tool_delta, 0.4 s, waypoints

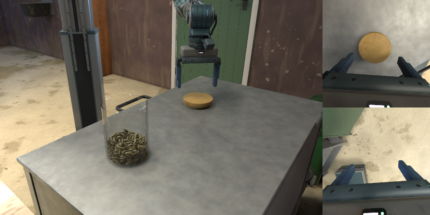R -775 146 434, 0 100 0, -100 0 -10, 110. L 118 279 807, 0 100 0, -100 0 -10, 110. Camera 353, 0 41 91, 100 0 0

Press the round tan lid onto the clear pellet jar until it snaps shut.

R500499500 L500501503500500500500
